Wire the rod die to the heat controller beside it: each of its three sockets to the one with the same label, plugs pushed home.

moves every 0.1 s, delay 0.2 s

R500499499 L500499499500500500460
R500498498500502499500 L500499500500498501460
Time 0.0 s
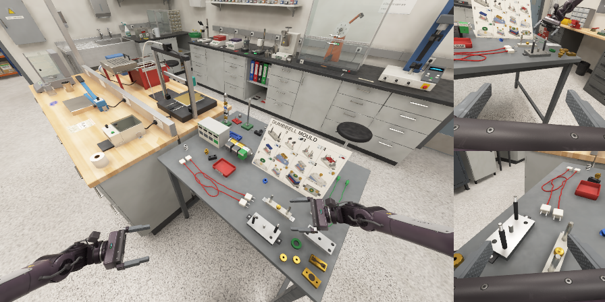C543 R566676337414545523519488597110e620581267 L426674309593521529531492405110e375588241

R500497498499506498500 L500499501500494502460
R501495497498510497500 L499498502499490503500
R501491496498514495500 L498497504498486504500
R501489496497517494500 L498495506498484505460
R501488496497518495500 L498495506498483505460
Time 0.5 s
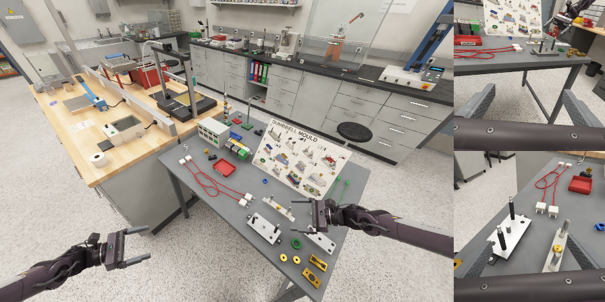C543 R566674336418549531530489595110e622578263 L426673310589525539542492409092e373586237

R501488496496517495500 L497495506497482505469
R501487497495517495500 L497495506497482505500
R501488496495517496500 L496494506497483505500
R502489495495517496500 L496494506496483504500
R502490495495517496500 L497493505495482504500
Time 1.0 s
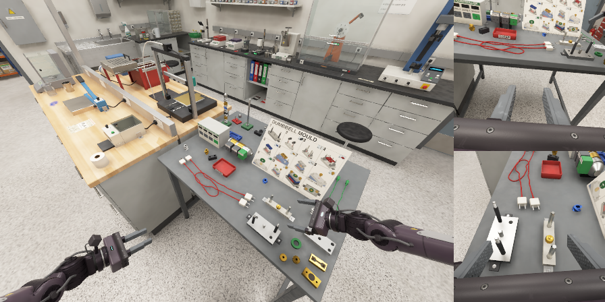C543 R567668335438559551558491581110e627567254 L424671314569536563569493428039e370580229

R502491494495518496500 L497493505495482504500
R502492494495518497500 L496494504496483504500
R503493493494517497500 L496494504496483504500
R504494492494517498500 L496495503495483503500
R504494492494517499500 L496496503494482502500
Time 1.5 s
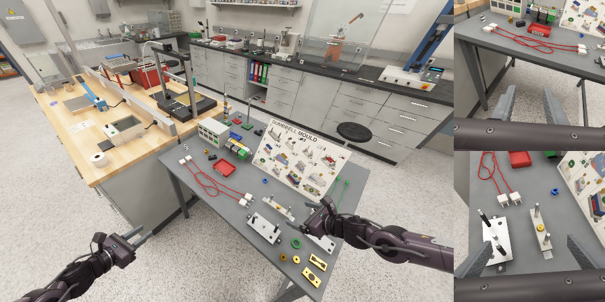C543 R568663332464570562583494555110e628559249 L422667318539547579591494459039e369574226

R504495491494517499500 L497497503494482502500
R505495490494518499500 L497498502495483502500
R505495489493518499500 L497499501495483502500
R504494490493517500500 L497499501494483501500
R503494490494517501500 L497499501494483501500
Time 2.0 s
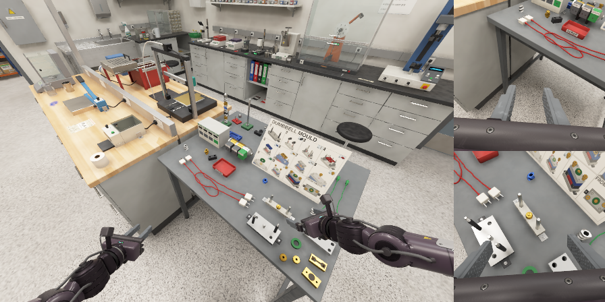C543 R570660327485577562596497528110e629557248 L420666320513556582599495488039e369575226

R503494490494516501500 L497499501494482501500
R502494492495513501500 L498499500494482500500
R502496494496510501500 L498498500494483500500
R501498496498506500500 L499498500494483499500
L499498500494482499500
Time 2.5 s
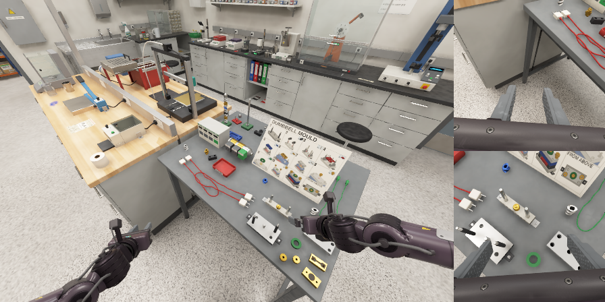C543 R572657323500583555600500499110e629557248 L419666320486565574598496522039e371582228

L498497499494482499500
L499497499494483498500
L499497499495483497500
L499497498495483497500
L499497498495483497500
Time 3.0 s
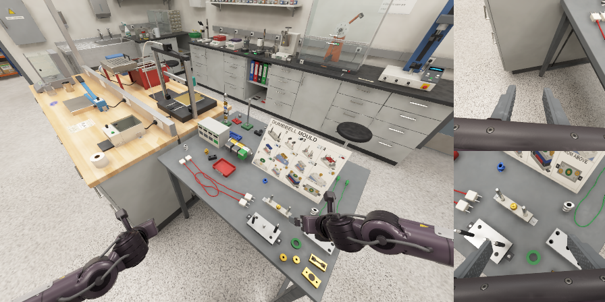C543 R572657322502584554600500496110e628558249 L418664321466574558585498553039e375591231

L499497498495482497500
R500499499 L500496498495483497500
L500496499496484497500
L500497499497487497500
L500498499498491497500
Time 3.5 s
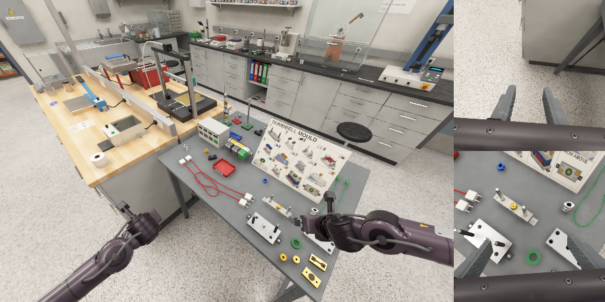C543 R572657323502584554600500496110e628558249 L418663320455581538563499577039e387609228

L499499498498495499500
L500499499499498500500
hold
hold
hold
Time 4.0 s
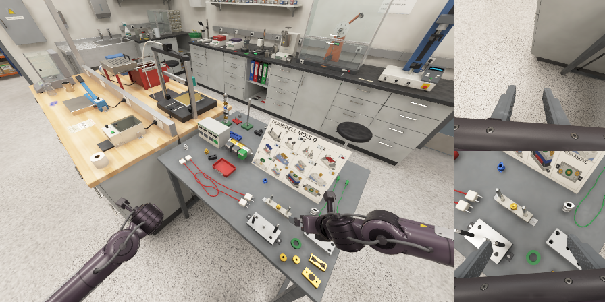C543 R572657323502584554600500496110e628558249 L418662320453583529553501585039e394615229

hold
hold
R499499498 L498499498501500500500
hold
R499499498
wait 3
